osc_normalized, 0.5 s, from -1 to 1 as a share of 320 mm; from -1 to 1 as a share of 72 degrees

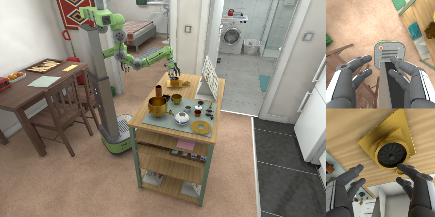R 472 -464 973, 13 -31 -94, 94 35 1, 77, tips 18 -47 147, 18 46 147, -18 46 147, -18 -46 147. L 237 135 894, 0 0 -100, 0 -100 0, 40, tips 18 28 146, 18 -28 146, -18 -28 146, -18 28 146. Base. Camera -604 -1744 1794, 47 66 -58, 80 -59 -2

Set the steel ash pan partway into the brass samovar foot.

[-0.223, -0.139, -0.036, 0.095, 0.007, -0.382, -0.36, 0.000, 0.000, 0.000, 0.000, 0.000, 0.000, 0.000, 0.000, 0.000, 0.000, 0.000, 0.000, 0.000, 0.000, 0.000, 0.000, 0.000, 0.000, 0.37, 0.000, 0.000, 0.000, 0.000, 0.000, 0.000, 0.000, 0.000, 0.000, 0.000, 0.000, 0.000, 0.000, 0.000, 0.000]
